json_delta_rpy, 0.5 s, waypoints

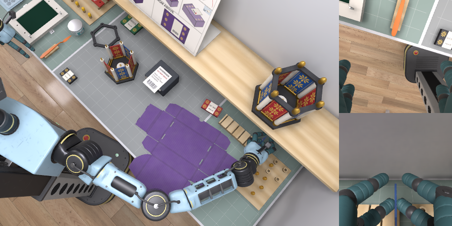R 454 -771 157, 82 -23 -53, -27 -96 0, 16, tips 19 -16 131, 19 16 131, -19 8 128, -19 -7 128. L 326 321 190, 0 0 -100, 0 -100 0, 112, tips 19 66 131, 19 -66 131, -19 -66 131, -19 66 131. Base. Camera 121 -524 1154, 25 13 -96, 47 -88 0

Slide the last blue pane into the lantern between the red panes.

{"right": {"position": {"x": -59.4, "y": 43.7, "z": 17.5}, "thumb": {"thumb_x": 0.0, "thumb_y": -0.5, "thumb_z": 0.1}, "index": {"index_x": 0.0, "index_y": 0.6, "index_z": 0.2}, "middle": {"middle_x": 0.0, "middle_y": -6.6, "middle_z": -2.9}, "ring": {"ring_x": 0.0, "ring_y": 6.5, "ring_z": -2.9}}, "left": {"position": {"x": 0.0, "y": 0.3, "z": -0.1}, "rotation": {"roll": -0.1, "pitch": 0.0, "yaw": 0.0}}, "base": {"forward": -0.1, "left": -0.2, "turn_left": 0.0}}
